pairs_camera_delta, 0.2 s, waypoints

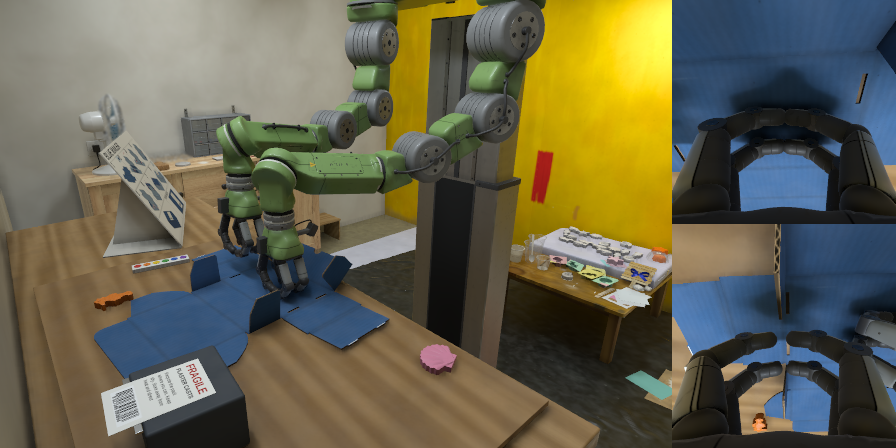R -207 67 961, -3 96 29, 70 23 -68, 8, tips 18 -14 129, 18 10 131, -18 10 130, -18 -10 130. L -109 143 886, 0 94 33, 64 25 -73, 0, tips 18 7 126, 18 -6 126, -18 -6 127, -18 7 127. Base. Camera 442, -2 -94 -34

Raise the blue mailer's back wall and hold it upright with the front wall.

R: position x=-17 y=+6 z=-13 rotation rx=-0.1 ry=-0.5 rz=+0.4 grip=+21 thumb thumb_x=+0 thumb_y=-9 thumb_z=+2 index index_x=+0 index_y=+12 index_z=+0 middle middle_x=+0 middle_y=+11 middle_z=+0 ring ring_x=+0 ring_y=-13 ring_z=+0 | L: position x=+6 y=+15 z=+8 rotation rx=+0.5 ry=+0.4 rz=-0.9 thumb thumb_x=+0 thumb_y=+2 thumb_z=+3 index index_x=+0 index_y=-1 index_z=+3 middle middle_x=+0 middle_y=+0 middle_z=+2 ring ring_x=+0 ring_y=-1 ring_z=+2 | base forward=+0 left=+0 turn_left=+0.0
